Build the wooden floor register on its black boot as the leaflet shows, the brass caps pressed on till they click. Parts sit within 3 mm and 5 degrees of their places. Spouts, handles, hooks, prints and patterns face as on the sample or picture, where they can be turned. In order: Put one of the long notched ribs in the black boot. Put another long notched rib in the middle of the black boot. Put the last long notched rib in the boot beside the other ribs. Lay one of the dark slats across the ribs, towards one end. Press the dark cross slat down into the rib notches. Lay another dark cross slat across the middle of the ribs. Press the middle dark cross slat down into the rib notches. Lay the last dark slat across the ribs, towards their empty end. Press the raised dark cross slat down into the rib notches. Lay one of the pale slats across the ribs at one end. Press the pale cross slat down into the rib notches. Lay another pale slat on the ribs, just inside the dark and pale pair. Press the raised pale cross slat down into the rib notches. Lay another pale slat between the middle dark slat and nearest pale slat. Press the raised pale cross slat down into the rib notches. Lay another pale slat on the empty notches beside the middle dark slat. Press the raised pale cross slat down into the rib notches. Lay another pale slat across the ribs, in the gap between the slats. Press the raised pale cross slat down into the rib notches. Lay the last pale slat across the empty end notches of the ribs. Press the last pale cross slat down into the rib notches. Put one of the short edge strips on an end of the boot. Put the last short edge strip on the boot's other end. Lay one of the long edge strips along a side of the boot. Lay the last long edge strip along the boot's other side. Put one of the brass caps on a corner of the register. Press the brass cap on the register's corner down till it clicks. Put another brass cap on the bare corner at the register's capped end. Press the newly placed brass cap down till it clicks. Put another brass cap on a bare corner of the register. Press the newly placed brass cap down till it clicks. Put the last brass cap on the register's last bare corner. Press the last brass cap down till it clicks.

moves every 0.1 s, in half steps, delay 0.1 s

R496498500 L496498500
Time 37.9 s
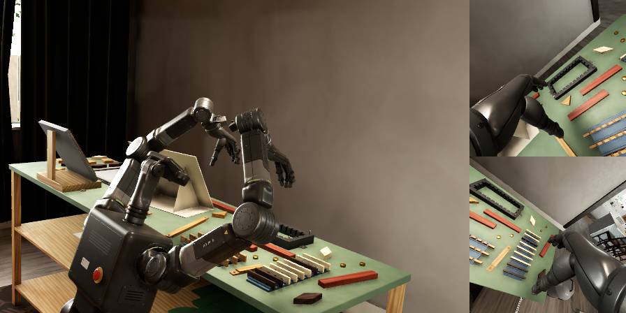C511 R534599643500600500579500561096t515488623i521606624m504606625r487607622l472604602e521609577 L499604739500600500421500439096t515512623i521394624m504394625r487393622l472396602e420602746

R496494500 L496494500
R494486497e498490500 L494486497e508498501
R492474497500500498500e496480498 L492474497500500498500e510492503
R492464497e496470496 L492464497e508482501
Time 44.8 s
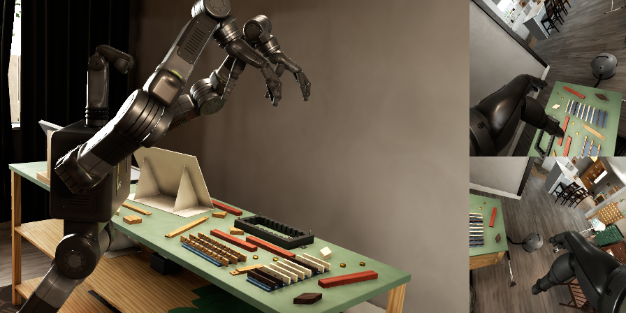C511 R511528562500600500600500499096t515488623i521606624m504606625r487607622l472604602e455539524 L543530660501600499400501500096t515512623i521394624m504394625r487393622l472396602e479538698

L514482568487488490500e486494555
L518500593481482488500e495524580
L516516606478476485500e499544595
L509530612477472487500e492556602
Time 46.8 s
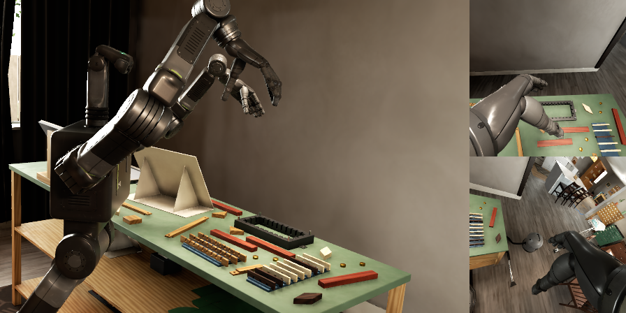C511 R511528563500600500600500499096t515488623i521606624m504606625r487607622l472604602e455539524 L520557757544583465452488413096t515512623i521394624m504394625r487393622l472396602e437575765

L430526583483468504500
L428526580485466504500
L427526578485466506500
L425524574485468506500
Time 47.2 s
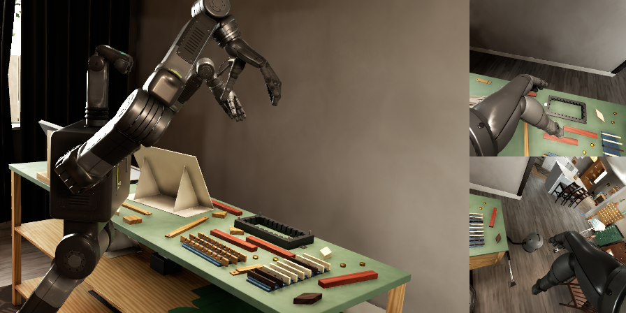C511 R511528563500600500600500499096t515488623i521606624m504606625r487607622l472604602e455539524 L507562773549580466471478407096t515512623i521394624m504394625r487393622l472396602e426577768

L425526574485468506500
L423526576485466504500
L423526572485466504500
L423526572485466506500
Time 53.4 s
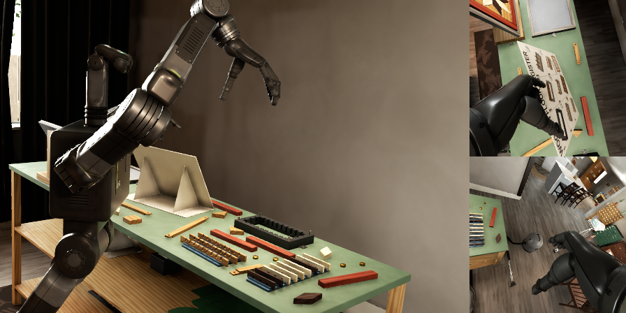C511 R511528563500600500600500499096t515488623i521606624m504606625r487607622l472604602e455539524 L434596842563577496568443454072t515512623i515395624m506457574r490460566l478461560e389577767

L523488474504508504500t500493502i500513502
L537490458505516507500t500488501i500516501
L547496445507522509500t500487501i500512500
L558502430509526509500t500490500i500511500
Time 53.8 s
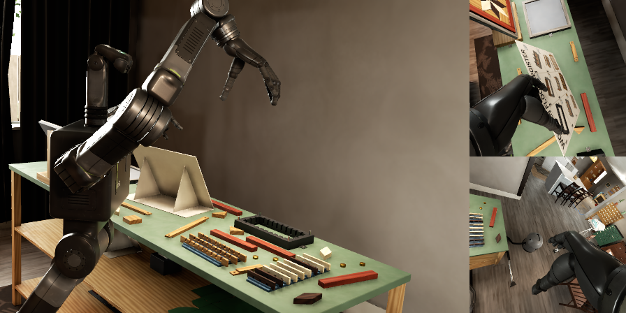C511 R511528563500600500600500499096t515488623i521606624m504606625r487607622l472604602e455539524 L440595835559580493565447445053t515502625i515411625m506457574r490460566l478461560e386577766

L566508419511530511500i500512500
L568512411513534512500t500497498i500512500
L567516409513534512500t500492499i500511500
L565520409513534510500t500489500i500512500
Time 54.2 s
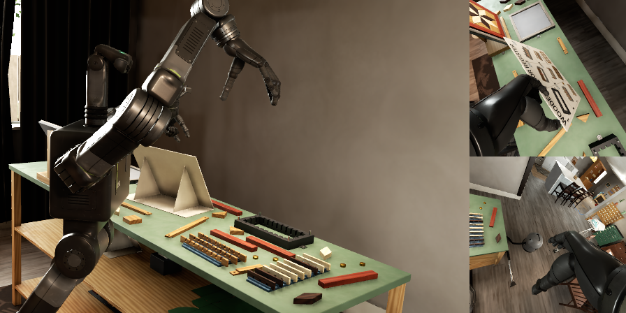C511 R511528563500600500600500499096t515488623i521606624m504606625r487607622l472604602e455539524 L453598818550586488555458428038t515494624i515425626m506457574r490460566l478461560e382578765

L565522407513534510500t500488500i500511500
L561524408513534510500t500489500i500506500
L559528406513534512500t500490500i500504500
L557530408513534510500t500490500e517504506
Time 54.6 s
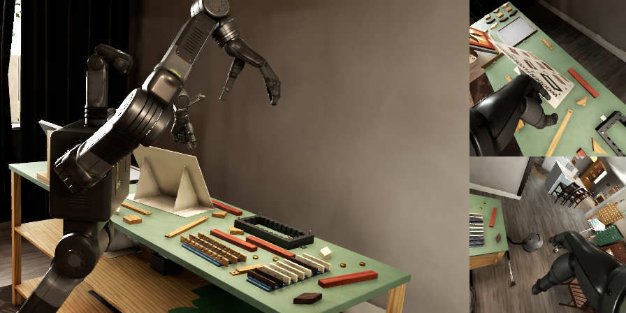C511 R511528563500600500600500499096t515488623i521606624m504606625r487607622l472604602e455539524 L465604799541590486538469413019t515480624i515435626m506457574r490460566l478461560e382578765

L555532406513534510500
L555534406513534510500t500493498i501510497m500500499r500500499l501500499
L551536407513534510500t500499500i500501500m500499500r499500500l501500500
L551538405513534508500t500499500i500501500r500500501
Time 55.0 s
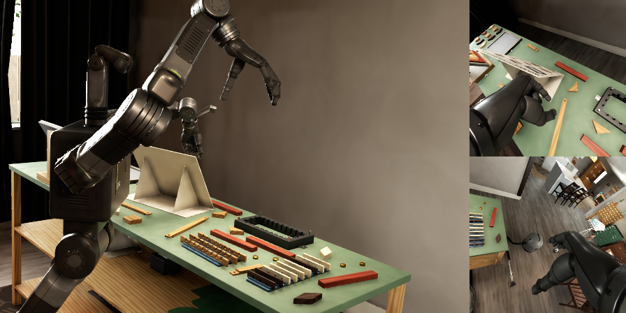C511 R511528563500600500600500499096t515488623i521606624m504606625r487607622l472604602e455539524 L475611780531594487518480404008t515472623i516441624m506457574r490460566l479461559e388578767

L547540405511534507500t501491498i501506498m500500499r500500499l500500499
L545544404511534507500t500499500i500498500m499500500r501500500l500500501
L543546406513534508500t499499501l500500501
L541548406513534508500m500500501r500500501l500500501
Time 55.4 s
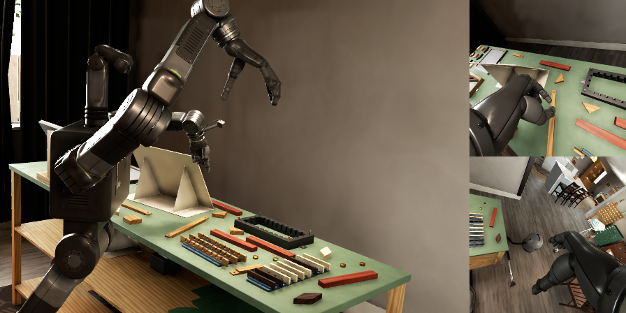C511 R511528563500600500600500499096t515488623i521606624m504606625r487607622l472604602e455539524 L483620763524596488498488401004t516468623i516442624m506456574r490460566l479461559e395578769

L539550408513534508500t500500501i499497501
L539552408511536507500
L534554409511534507500
L532556409511534507500
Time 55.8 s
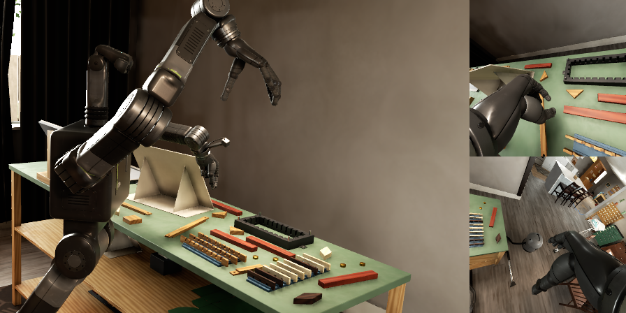C511 R511528563500600500600500499096t515488623i521606624m504606625r487607622l472604602e455539524 L492632743515599493471497404008t515469625i515437626m506456575r490460566l478461560e414581770

L530560409513536506500
L528562413511536505500e587536480
L526564412511534505500e587536476
L524564416511534505500e584540469
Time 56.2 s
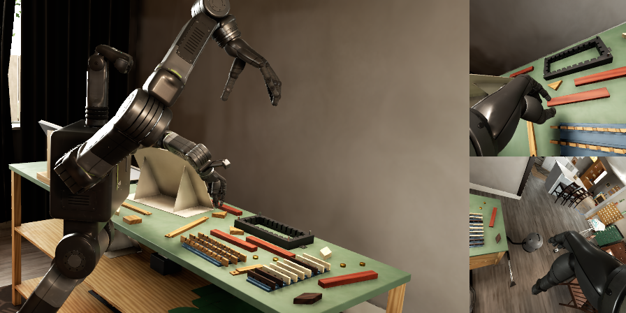C511 R511528563500600500600500499096t515488623i521606624m504606625r487607622l472604602e455539524 L498645725510600498449504414008t515469625i515437626m506456575r490460566l478461560e432589766

L519566420511532505500e578542467
L516560431509528505500
L510550445507524505500
L506538464504516502500
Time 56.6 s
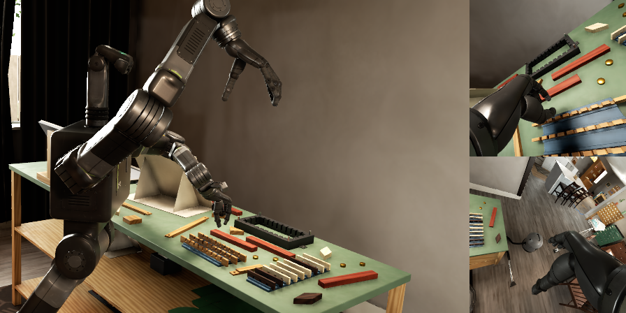C511 R511528563500600500600500499096t515488623i521606624m504606625r487607622l472604602e455539524 L501657711506600504432507427008t515469625i515437626m506456575r490460566l478461560e446597760

L502524480502510500500
L501512490
L498506496500502500500
L498502498
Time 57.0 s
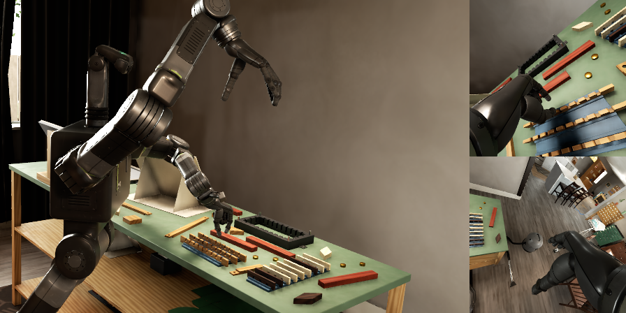C511 R511528563500600500600500499096t515488623i521606624m504606625r487607622l472604602e455539524 L502661708506600505429508430008t515469625i515437626m506456575r490460566l478461560e448599758

hold
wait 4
L496500502
hold
hold
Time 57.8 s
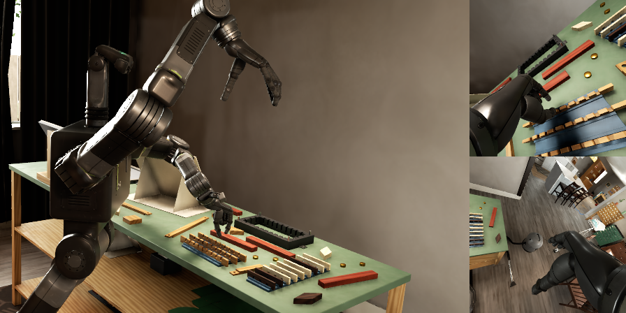C511 R511528563500600500600500499096t515488623i521606624m504606625r487607622l472604602e455539524 L501662708506600505429507430008t515469625i515437626m506456575r490460566l478461560e448599758

hold
L496512500502502500500
L494526497
L494534497
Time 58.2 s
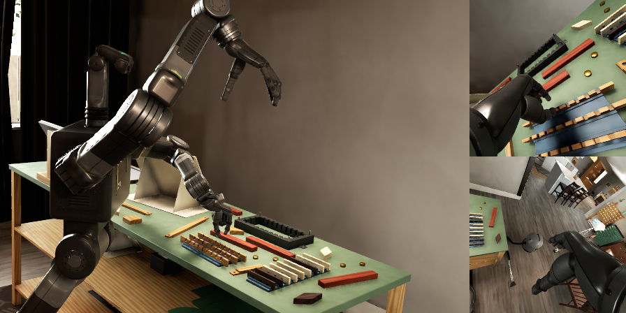C511 R511528563500600500600500499096t515488623i521606624m504606625r487607622l472604602e455539524 L501664708506600506428508431008t515469625i515437626m506456575r490460566l478461560e448600758

L496534498
L498530500
L498524500
L498512498
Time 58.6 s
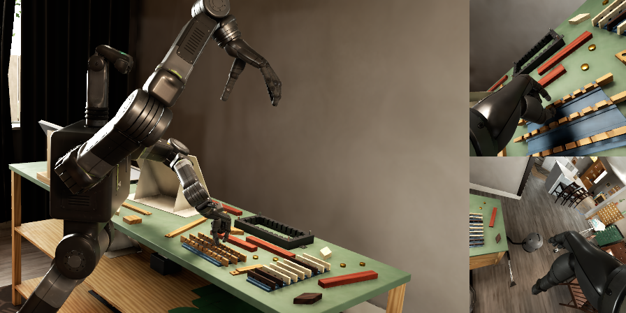C511 R511528563500600500600500499096t515488623i521606624m504606625r487607622l472604602e455539524 L500671708506600505428508431008t515469625i515437626m506456575r490460566l478461560e448603757

hold
L500498500
hold
Lt500496500i501504500
Lt500493500i501506500
hold
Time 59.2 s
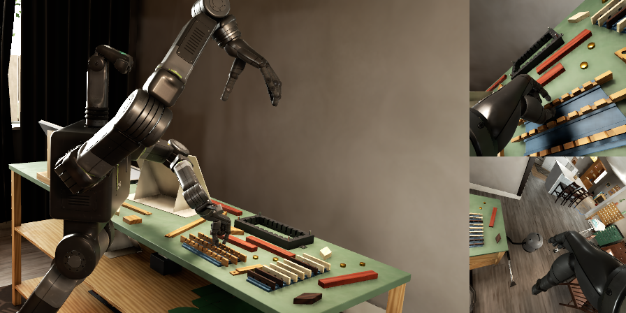C511 R511528563500600500600500499096t515488623i521606624m504606625r487607622l472604602e455539524 L500672708506600505428508431005t515468625i516439626m506456575r490460566l478461560e448604757

Lt500494500i501506500
Lt500494500i501506500
Lt500494500i501506500
Lt500495498i500505498m500500499r500500499l500500499
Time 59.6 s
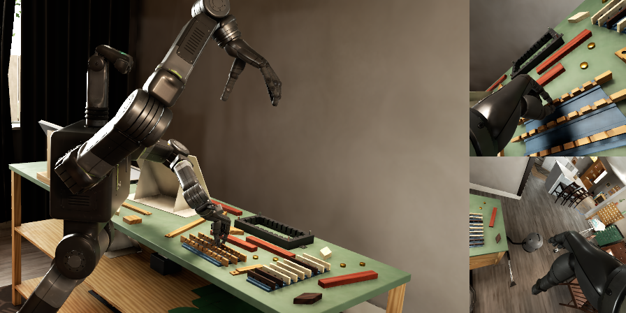C511 R511528563500600500600500499096t515488623i521606624m504606625r487607622l472604602e455539524 L500671708506600505428508431000t515462625i517444627m506456575r490460566l478461560e448604757

Lm500500497r500500497l501500497
hold
Lm500500497r500500497
Lm500500497r500499498l500499498
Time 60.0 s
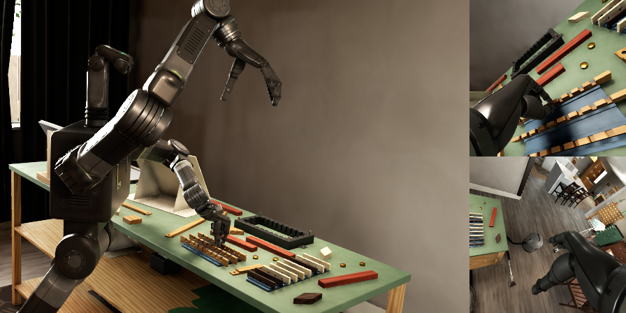C511 R511528563500600500600500499096t515488623i521606624m504606625r487607622l472604602e455539524 L500672708506600505428508431000t515461625i516445626m506456572r490460564l479461558e448604757

hold
hold
L498486500t501496499m500500499r500499499l500500499
L498472500
L500460500
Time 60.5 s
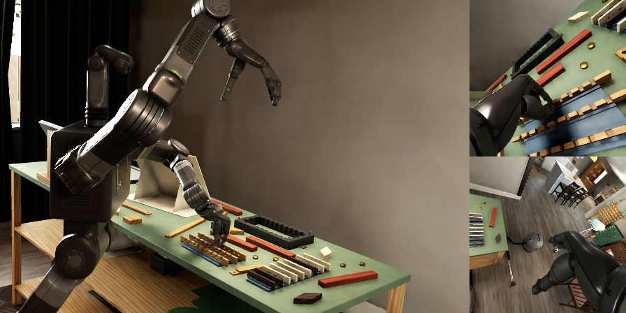C511 R511528563500600500600500499096t515488623i521606624m504606625r487607622l472604602e455539524 L500670708506600505428508431000t515461624i516445626m506456569r490459562l479460556e448603757

L498454500e501474506
L500436500
L504424504
L523426525
